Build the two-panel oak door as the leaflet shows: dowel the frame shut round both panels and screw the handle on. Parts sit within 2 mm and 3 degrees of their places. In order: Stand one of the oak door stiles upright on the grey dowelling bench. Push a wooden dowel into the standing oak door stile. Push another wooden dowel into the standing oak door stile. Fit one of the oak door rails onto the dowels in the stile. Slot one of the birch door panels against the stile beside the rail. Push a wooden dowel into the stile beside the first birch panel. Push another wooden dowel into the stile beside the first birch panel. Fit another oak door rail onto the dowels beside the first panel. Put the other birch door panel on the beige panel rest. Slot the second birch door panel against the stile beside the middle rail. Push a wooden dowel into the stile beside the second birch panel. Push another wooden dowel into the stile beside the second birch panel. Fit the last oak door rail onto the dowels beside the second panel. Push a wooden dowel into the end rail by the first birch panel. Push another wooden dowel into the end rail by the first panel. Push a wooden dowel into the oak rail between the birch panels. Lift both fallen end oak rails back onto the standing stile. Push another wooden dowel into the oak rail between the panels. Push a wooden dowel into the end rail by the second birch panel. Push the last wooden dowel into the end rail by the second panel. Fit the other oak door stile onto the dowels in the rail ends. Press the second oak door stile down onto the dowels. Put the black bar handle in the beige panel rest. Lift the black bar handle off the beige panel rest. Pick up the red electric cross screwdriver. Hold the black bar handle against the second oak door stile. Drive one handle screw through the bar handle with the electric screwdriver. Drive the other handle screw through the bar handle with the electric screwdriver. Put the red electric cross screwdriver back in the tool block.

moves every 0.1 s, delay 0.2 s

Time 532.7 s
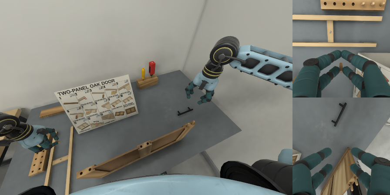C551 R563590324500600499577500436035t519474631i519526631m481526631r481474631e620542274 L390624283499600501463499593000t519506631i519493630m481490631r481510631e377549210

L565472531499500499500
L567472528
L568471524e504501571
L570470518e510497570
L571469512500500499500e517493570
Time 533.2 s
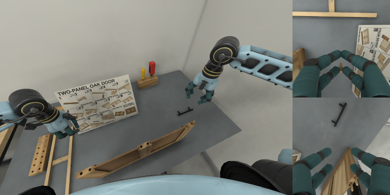C551 R563590324500600499577499436035t519474631i519526631m481526631r481474631e620542274 L421611295499600500463500593000t519506631i519493630m481490631r481510631e375552238

L572470504e524491566
L572470497e530490565
L572471490e534487561
L571472483e539484557
L569473476
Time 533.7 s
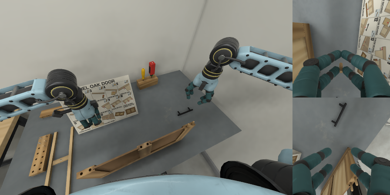C551 R563591323500600499577500436035t519474631i519526631m481526631r481474631e620542273 L447600299499600500462500593000t519506631i519493630m481490631r481510631e382550261

L567474469
L566475466
L565475465
L565475469
L562476474
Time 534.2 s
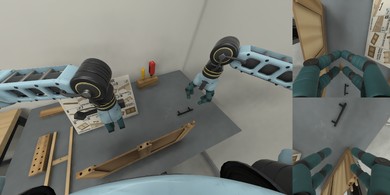C551 R563590323500600499577500436035t519474631i519526631m481526631r481474631e620542273 L476588289499600500462499593000t519506631i519493630m481490631r481510631e401541283

L545483483499499498500
hold
L507497496
hold
hold
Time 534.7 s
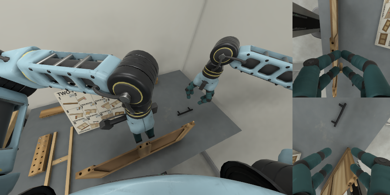C551 R563591323500600499577500436035t519474631i519526631m481526631r481474631e619542273 L498580280499600500462500592000t519506631i519493630m481490631r481510631e423533293

hold
hold
hold
hold
hold
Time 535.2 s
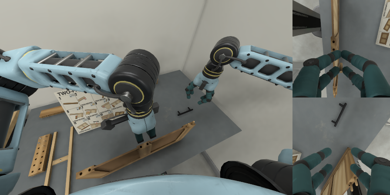C551 R563591323500600499577500436035t519474631i519526631m481526631r481474631e620542273 L499580280500600500462501592000t519506631i519493630m481490631r481510631e424533293

L499512491
L501524484501501501500
L501532480
L501532482501501501500
L500530487
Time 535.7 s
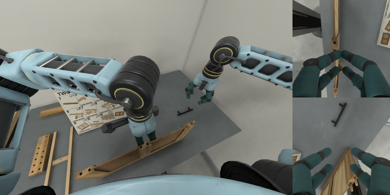C551 R563591323500600499577500436035t519474631i519526631m481526631r481474631e620542273 L499583278500600500462500592000t519506631i519493630m481490631r481510631e425534293

L499527491
L499518495
hold
hold
L499500499
